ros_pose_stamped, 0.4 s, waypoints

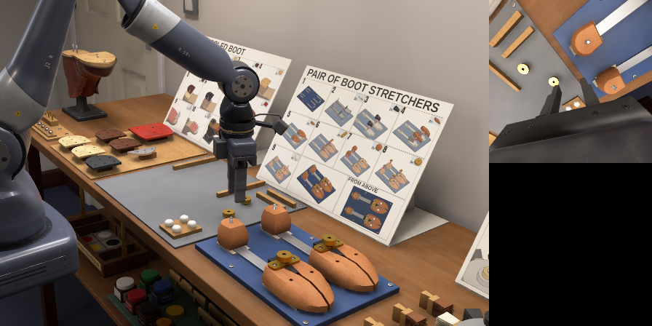R 455 -193 79, -1 -1 -100, -39 -92 1, 39. Base. Camera -248 -1079 577, 59 72 -36, 78 -63 2
pose: {position: {x: 0.4554, y: -0.1932, z: 0.0788}, orientation: {x: 0.981, y: -0.196, z: -0.003, w: 0.004}}
gripper: {position: 0.0394}
base: {forward: 0.0000, left: 0.0000, turn_left: 0.000}

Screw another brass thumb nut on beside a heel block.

pose: {position: {x: 0.4677, y: -0.1563, z: 0.0558}, orientation: {x: 1.000, y: -0.019, z: 0.000, w: 0.001}}
gripper: {position: 0.0384}
base: {forward: -0.0005, left: -0.0006, turn_left: 0.000}
